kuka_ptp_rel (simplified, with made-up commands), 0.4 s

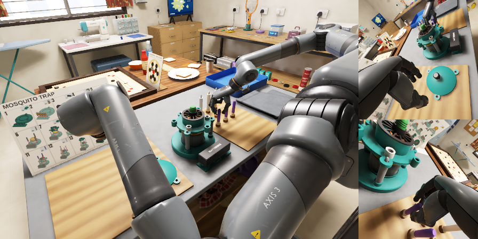R joints 76 64 -85 105 -108 39 -153, 525 -52 99, 0 0 -100, 77 64 0, 23, tips 17 26 123, 25 65 125, 6 66 124, -13 40 67. L joints -19 68 35 115 102 -84 -39, 420 448 204, 0 0 -100, -64 77 0, 45, tips 17 -16 124, 26 -78 125, 6 -78 124, -15 -78 121. Torso joints 604. Base. Camera -22 574 598, 68 -48 -55, -60 -80 -4

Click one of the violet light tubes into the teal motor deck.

R: PTP_REL {A1 -0.08, A2 -0.12, A3 -0.05, A4 -0.13, A5 -0.10, A6 -0.09, A7 0.01}
R: GRIP(11.6)
R: SET_thumb({thumb_x 0.1, thumb_y 2.8, thumb_z 0.1})
R: SET_index({index_x -0.6, index_y -6.3, index_z 0.1})
R: SET_middle({middle_x 0.0, middle_y -6.3, middle_z 0.1})
